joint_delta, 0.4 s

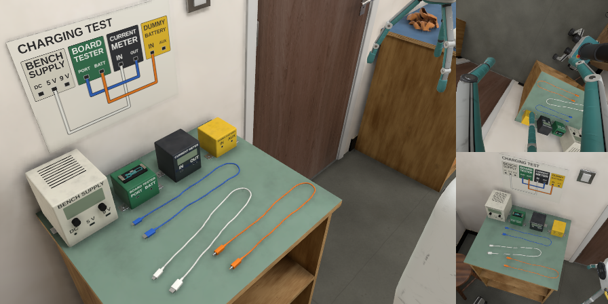R joints 84 98 -70 121 97 -101 -66, 358 -542 1189, 0 0 -100, 0 100 0, 175, tips 0 -96 200, 83 48 200, -83 48 200. Torso joints 507. Camera 13 280 1593, 60 -49 -64, -64 -77 -1

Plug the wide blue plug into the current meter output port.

R492482495496508508531485t500512500i490494500m510494500
